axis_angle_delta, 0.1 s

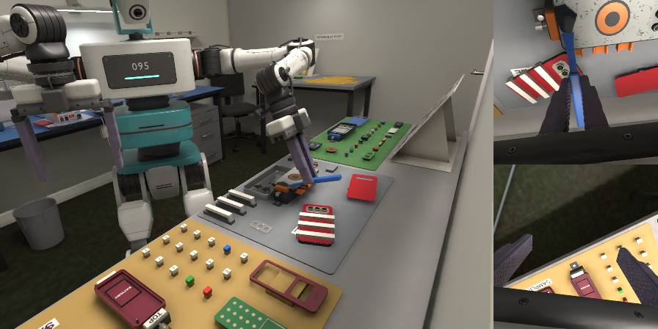R 521 -131 190, 0 0 -100, 0 100 0, 128. L 542 370 83, 34 25 -91, -60 80 0, 16. Camera 1133 40 417, -88 25 -40, 29 96 -5

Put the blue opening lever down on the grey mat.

right position: 0.0 0.0 0.0; rotation: -0.16 -0.07 -0.98 0.1
left position: -1.3 -1.0 -0.2; rotation: 0.20 -0.14 -0.97 1.2; gripper: 0.0
